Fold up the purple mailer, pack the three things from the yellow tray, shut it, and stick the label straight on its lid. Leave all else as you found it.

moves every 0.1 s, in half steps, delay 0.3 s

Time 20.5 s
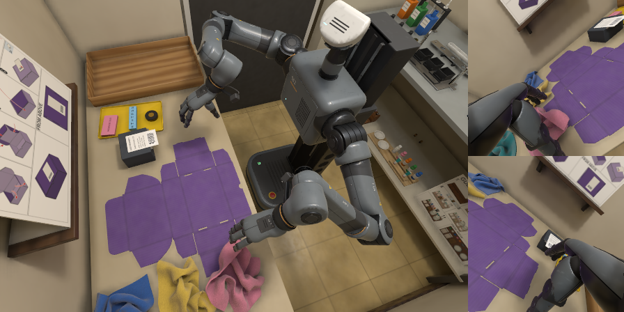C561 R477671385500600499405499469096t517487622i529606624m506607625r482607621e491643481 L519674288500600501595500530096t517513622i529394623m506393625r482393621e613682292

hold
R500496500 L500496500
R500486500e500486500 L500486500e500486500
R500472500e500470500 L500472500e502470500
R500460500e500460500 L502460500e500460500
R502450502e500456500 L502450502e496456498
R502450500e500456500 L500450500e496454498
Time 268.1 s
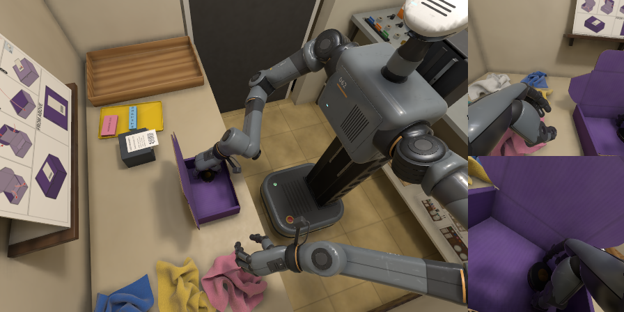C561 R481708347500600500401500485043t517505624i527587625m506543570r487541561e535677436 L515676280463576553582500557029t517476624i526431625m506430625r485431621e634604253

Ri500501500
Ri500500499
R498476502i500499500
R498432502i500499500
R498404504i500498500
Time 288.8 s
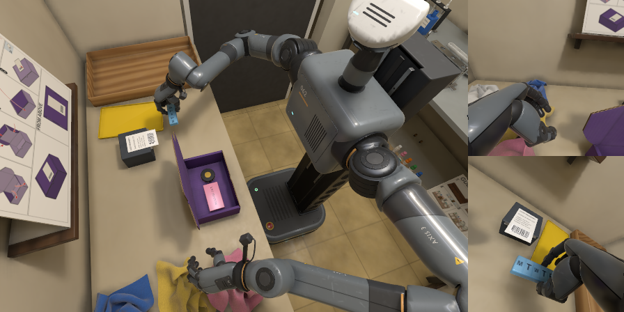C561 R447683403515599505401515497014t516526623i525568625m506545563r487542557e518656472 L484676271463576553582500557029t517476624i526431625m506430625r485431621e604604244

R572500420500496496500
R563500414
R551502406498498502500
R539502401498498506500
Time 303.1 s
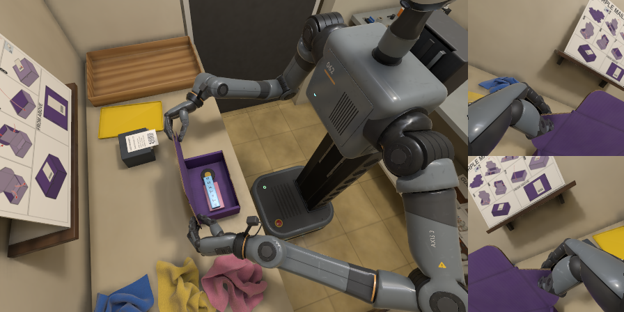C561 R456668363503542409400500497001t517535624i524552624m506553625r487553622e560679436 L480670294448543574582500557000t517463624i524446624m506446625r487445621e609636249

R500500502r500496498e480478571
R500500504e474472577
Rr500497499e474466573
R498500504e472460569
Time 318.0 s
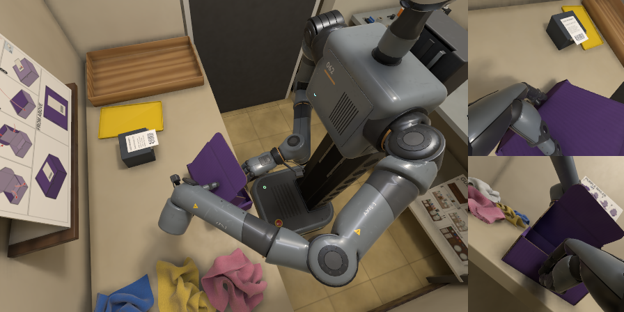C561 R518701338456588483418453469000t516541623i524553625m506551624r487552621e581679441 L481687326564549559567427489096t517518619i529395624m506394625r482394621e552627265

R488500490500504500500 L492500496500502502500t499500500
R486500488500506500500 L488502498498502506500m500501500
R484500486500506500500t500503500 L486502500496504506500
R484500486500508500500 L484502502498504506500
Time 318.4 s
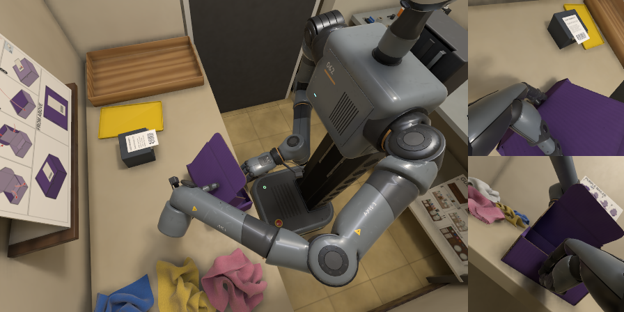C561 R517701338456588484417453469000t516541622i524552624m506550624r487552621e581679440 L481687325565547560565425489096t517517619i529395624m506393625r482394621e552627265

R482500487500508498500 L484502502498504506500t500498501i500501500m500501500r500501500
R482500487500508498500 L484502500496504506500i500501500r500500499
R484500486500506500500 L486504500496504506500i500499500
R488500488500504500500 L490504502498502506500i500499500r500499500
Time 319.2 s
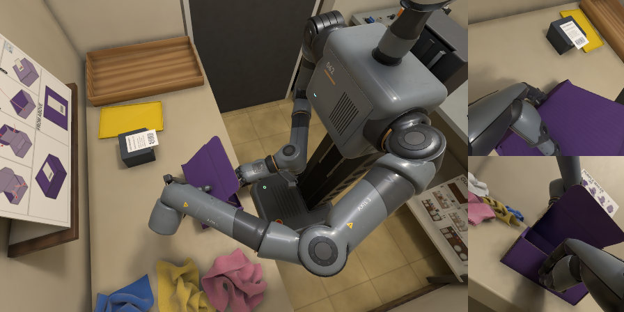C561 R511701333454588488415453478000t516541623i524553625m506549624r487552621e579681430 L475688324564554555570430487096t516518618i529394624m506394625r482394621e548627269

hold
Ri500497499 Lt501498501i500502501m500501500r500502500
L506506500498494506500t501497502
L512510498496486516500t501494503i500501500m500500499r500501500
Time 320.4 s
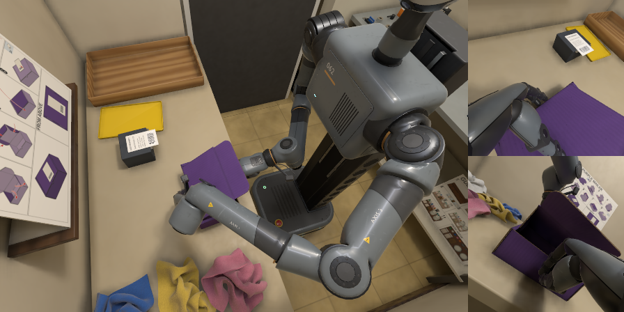C561 R509700341455588487415453476000t517541623i524552625m506551624r487552621e580680435 L476690324547565560582443497096t517510623i529398624m506397625r482397621e558627261

R468486579500468500500e467430613
R466484581500468500500e465414609 Lt500494502i500501500m500502500r500501500
R466476575502472496500e455404595 L504508504498496508500i500502500
R464462563504476494500e442400578 L506514504496490516500t499493502i500501500m500501500
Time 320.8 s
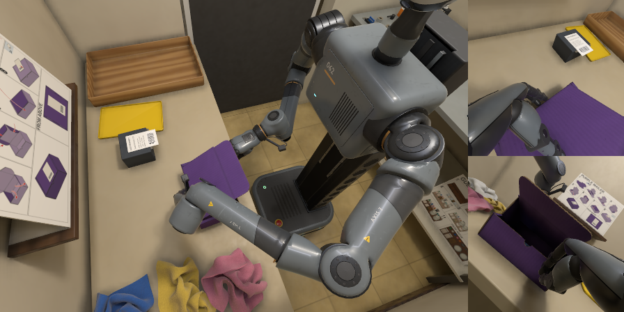C561 R504697360458588478423453458000t517541623i524552625m506551624r487552621e576670461 L476690324547565560582443497096t517510623i529397625m506397625r482397621e558627260

R463446541508486492500e428406556 L508516504495488520500t500496501i500501500r500503500e531498477
R467436519510496488500e415418533 L508516506495486522500t500491502i500504501m500502500e529498479
R470438509512500486500e401402521 L508516506495486520500t500490502
R480460507510500492500e424418512 L508518508493484524500t500489502i500505501m500503500
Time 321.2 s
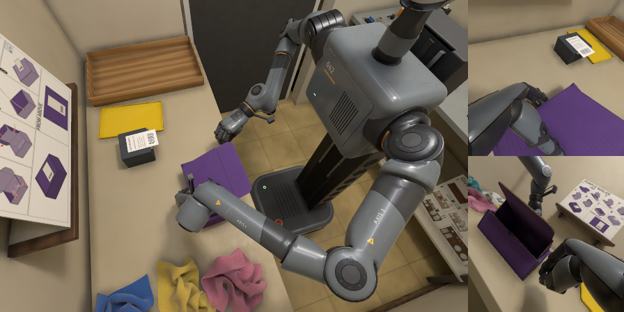C561 R497690374467590472432456442000t517541623i524552625m506551624r487552621e566650483 L477692325540569561586449502094t517509623i529399625m506398624r482398621e560628259

R492486502e466460503 L506518510491482526500t500494501i500502500r500505500
R509498482500498498500e452466489 L506512510493488518500t499502499i500498499m500500501r500499500
R513500474e423436484 Lt500504499i500496499m500499500r500498500
R498500492500504500500t500502499e423412480 Lt499505499
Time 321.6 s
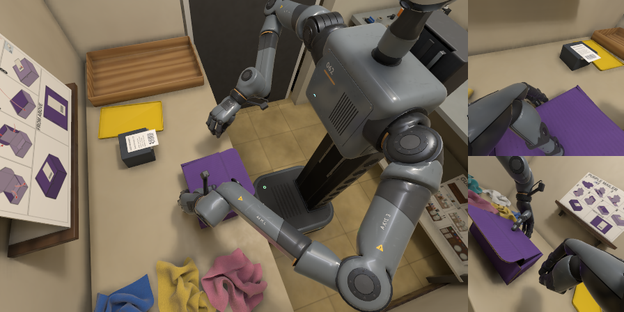C561 R492680376474594478430466438000t517541623i524552625m506551624r487552621e547630488 L477695326521577560592464514084t517503625i528404626m506401624r483401621e567628255

R494500496500506500500e435422476 Li500499500
R502498490500504498500e441438470
R504496490502502498500e447442468 Le502504500
R502496490502502500500e457452469 L504500500500500502500
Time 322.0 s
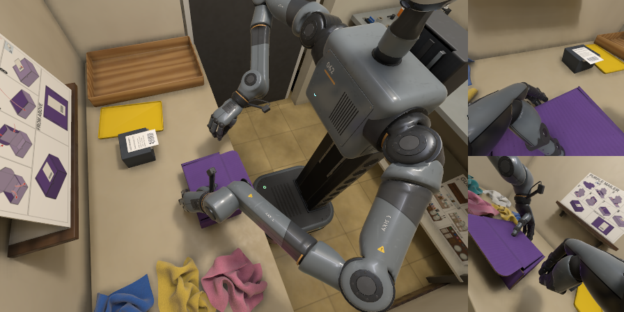C561 R493680373474594478429466439000t516541623i524552625m506551624r487552621e534618485 L477696327514580559594470518090t517507624i528400625m506400625r483400621e569630254

R504498486500502500500e463470471
R506500486502502498500e467478471
R506500486502502498500e469482469 Lt499499499
R506500486e473484475
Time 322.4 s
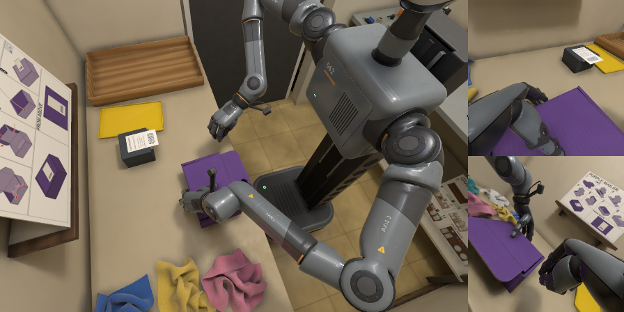C561 R494680370474594479427466440000t516541623i524552625m506551624r487552621e523606478 L478696327514580559594470518090t517507624i528401625m506400625r483400621e570630254

R506500486500502500500e473486471
R511498468502506498500e450480443 Lt498498500
R520498437504510496500e425488400 Lt498498501
R532500419504514496500e420506378 L498502498
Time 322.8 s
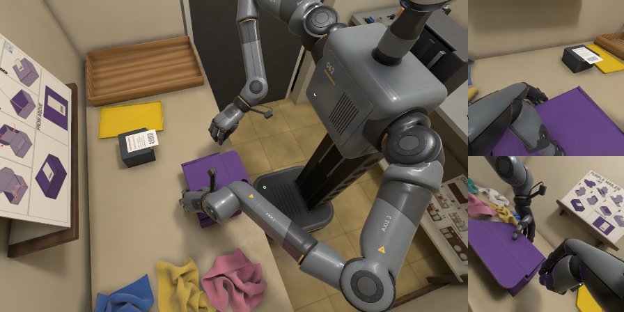C561 R496680367475595480426468441000t516541623i524552625m506551624r487552621e516602472 L478696327514580559594470518091t517507623i528401625m506400625r483400621e570630254

R543502415504518494500e434528370 Lt499498501
R552502422504522494500e450544373 Lt499497501
R558506434504528494500e466556375
R557512450504532494500t501503499 Lt498496501
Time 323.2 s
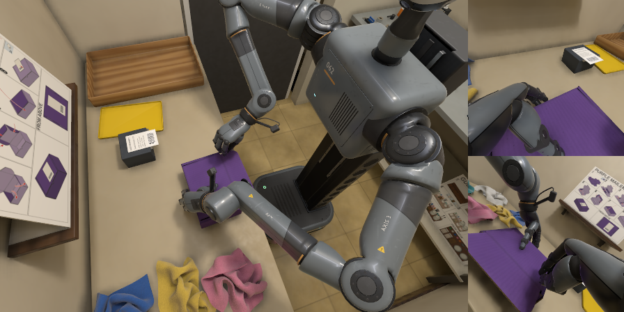C561 R501680354476596484420471447000t516541623i524552625m506551624r487552621e502600453 L477696327514579559594470518091t517508623i528401625m506400625r483400621e570630254

R549520467504532494500
R535528481502524498500
R518534491500512504500
R506538500498502508500e507524476 Lt498496501
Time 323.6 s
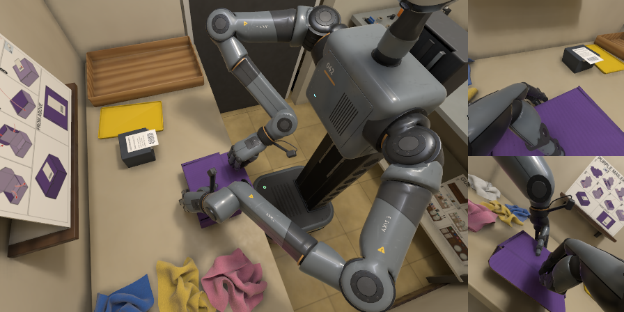C561 R513682342479597491409477465000t516541623i524552625m506551624r487552621e494612426 L478696327514579559594470518090t517507624i528401625m506400625r483400621e570631254

R500538502496500512500e505518480
R498540500494500514500e507522478 Lt499497500
R496540498494498516500 Lt501501499
R490538496495498518500t502512496i499493497m500497498 L500498500502502498500
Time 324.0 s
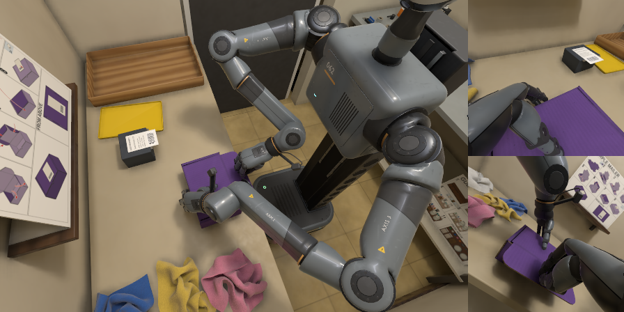C561 R517690340475597493407474473000t517541622i524552625m506551624r487552621e496621416 L478696327514580559594470518088t516505624i528401625m506400625r483400621e570630254

R486540494497500518500t503523490i499487494m500493496 L500498498504504494500t501502499
R480538493496500514500t505530485i499484492m500491495 L498496498502504494500t501502500
R474528491498500508500m500492496 L498498498502502496500
R476518493t506528486 Lm500501500
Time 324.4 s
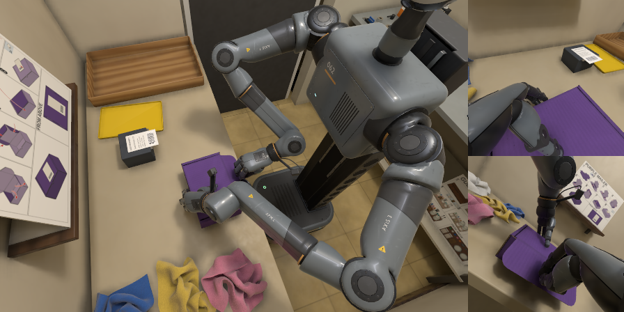C561 R515697340462592488412461475000t516542622i524551624m506550624r487552621e498626411 L478696327516579559594469517087t516504624i528401625m506400625r483400621e570630254

R484512498
R488510500 Li500502500r500502500
Rt505525487i499487494m500493496 Lm500504500r500503500
Rt504517492i499492497m500495498 Li500503501m500504501
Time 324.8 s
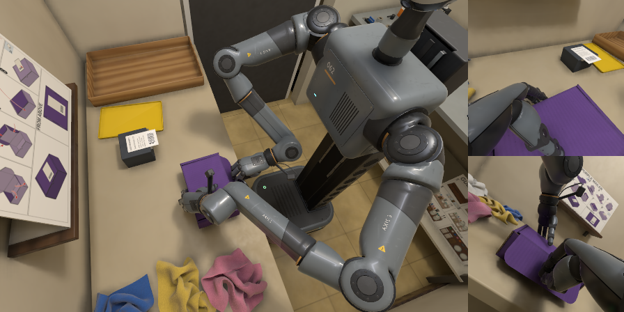C561 R512701338457589486414455475000t515544622i524549623m506550624r487552621e499629409 L478695326518578560593467515091t517506624i529399625m506398624r483399621e568629254

R490508500t503510496i500497499m500498499 L500502500500502498500m500504501r500504501
R506496504504504496500t501502498i500502500m500501500e500496496 L494500498502508492500i500503501m500504501
R524478509504506492500t501499499i500504501m500502500 L486498496506512486500m500505501
R538460515 L484494496507514482500i500503500
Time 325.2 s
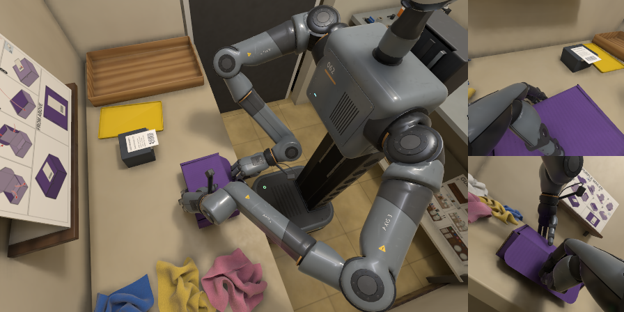C561 R512701338458589486414455475000t515543622i524549623m506550624r487552621e499629409 L478695326518578560593467515091t517506624i529399624m506399624r483399620e569629254

R547450519502502498500i500501501e500498494 L488488496505514480500i500501500m500503500
R530458511500502504500e498488484 L496488498504510486500i500499500m500500499r500499500
R504474500498500506500e495474480 L498492498502506492500i500498500m500498499r500498500
R484488492500500504500m500499500e496474488 L496494496502506490500
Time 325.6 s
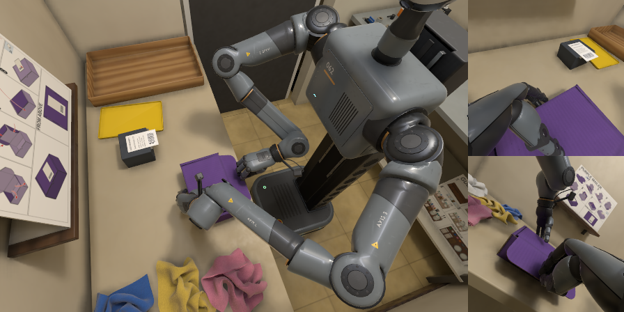C561 R519695340461591489412459477000t515541621i524553624m506552624r487552621e499629409 L475694325532573561590457505087t517506624i528403625m506403625r483402621e563627256

R474498489t500501500e496482498 L492496496502508486500m500499500
R468500489i500501500 L492494498501510482500
R466498489 L494494500503512482500
R462498489 L496494500504510484500r500501500
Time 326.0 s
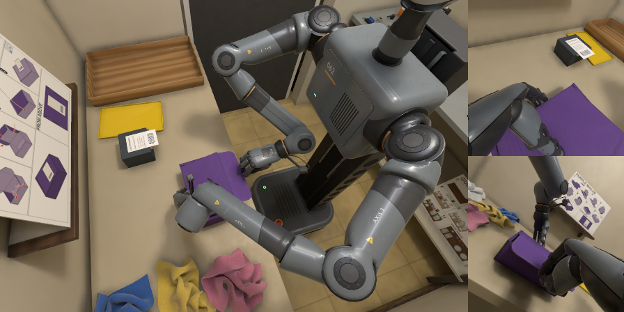C561 R519690340458590489413457477000t515540622i524551624m506552624r487552621e498625406 L475692324541569560586449500090t517506624i528400625m506399624r483400621e559626259

R460500487 L496494500502508484500i500504500m500504501r500502500
R462500487e496484506 L498496500502508486500
R464500489m500500501e496482504 L498496500502508488500i500505501m500505501r500503500
R466498489e496484506 L500496500502506490500m500505501
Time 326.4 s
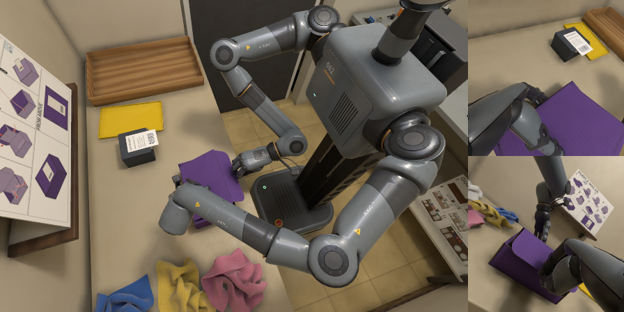C561 R512690338458590489413457477000t515539622i524549623m506550624r487552621e497622408 L473690324554562558578438493092t517506624i529398624m506397624r483399621e552626264

R470498489e496490508 L500498502502504494500m500506501
R480500493m500502500e498494504 Li500504501
Li500504501m500506500
R494500500
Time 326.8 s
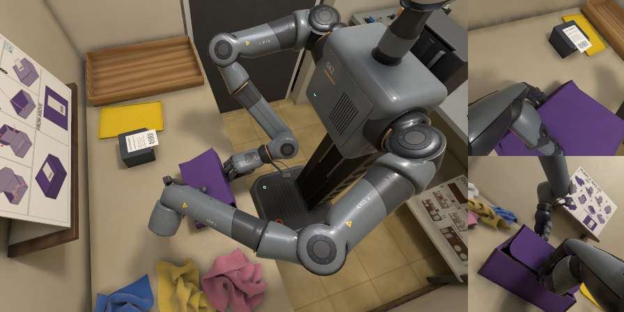C561 R505690335458590489413457477000t515540622i524552624m506548624r487552621e496618409 L472690323561556556573432488090t517506624i528400624m506398625r483401621e547626269

Ri500499500 Li500505501m500507500
hold
Rm500502501 L506500502500500500500
R496504500 L510504504498496508500m500507501
Ri500499500 L514506506496490516500i499505502r500500501e533494463
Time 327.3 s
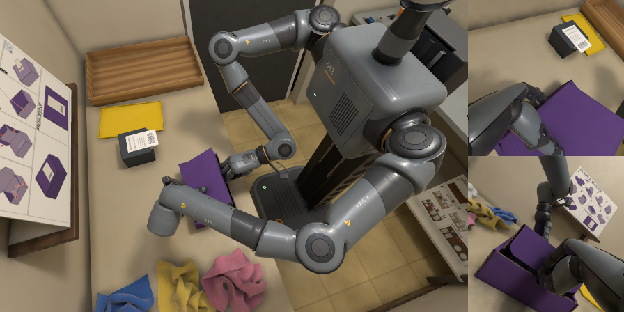C561 R504689335457590489413456477000t515540622i524552624m506549623r487552621e496618409 L472690323561556556573433488090t517506624i528400624m506399624r483401621e547626270

R498504498500500500500 L516508506497488520500r500499500e539494459
L516512506497488520500i499505501
R498502500i500498499 L516514508497488520500
R504498502500500498500 L518516509499488520500
